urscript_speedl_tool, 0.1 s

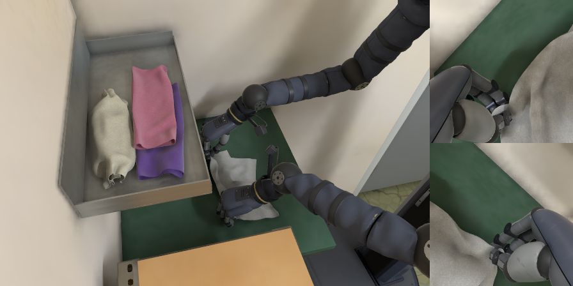R -12 783 621, -13 99 -4, -94 -14 -30, 0, tips 21 49 121, 25 60 127, 5 48 123, -12 48 122, -28 50 109. L 44 800 426, -6 100 0, 100 6 0, 0, tips 17 -45 122, 23 -57 126, 5 -55 125, -12 -51 122, -27 -53 109. Camera 818, 0 76 64, 100 1 0

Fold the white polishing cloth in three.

speedl(in_tool([0.007, 0.009, -0.041, 0.00, 0.00, 0.00]), a=5) # right
rq_move(255) # right
set_thumb([0.000, 0.000, 0.000]) # right
set_index([0.000, 0.000, 0.000]) # right
set_middle([0.000, 0.000, 0.000]) # right
set_ring([0.000, 0.000, 0.000]) # right
set_little([0.000, 0.000, 0.000]) # right
speedl(in_tool([0.001, -0.011, -0.072, 0.07, -0.08, 0.06]), a=5) # left
rq_move(255) # left
set_thumb([0.000, 0.000, 0.000]) # left
set_index([0.000, 0.000, 0.000]) # left
set_middle([0.000, 0.000, 0.000]) # left
set_ring([0.000, 0.000, 0.000]) # left
set_little([0.000, 0.000, 0.000]) # left
